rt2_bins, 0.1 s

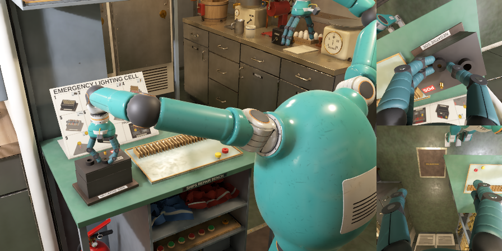R 328 -271 457, 0 0 -100, 0 100 0, 126, tips 0 -75 146, 12 74 147, -12 74 147. L 421 546 138, -1 0 -100, 48 88 -1, 21, tips 0 21 145, 12 -16 147, -12 -16 147. Base. Camera -717 938 843, 75 -49 -45, -55 -84 -1

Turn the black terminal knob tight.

0 128 128 128 128 128 128 0 128 128 128 128 128 128 128 128 128 128 127 128 128 128 96 251 128 121 125 128 133 125 128 134 125 128 128 128
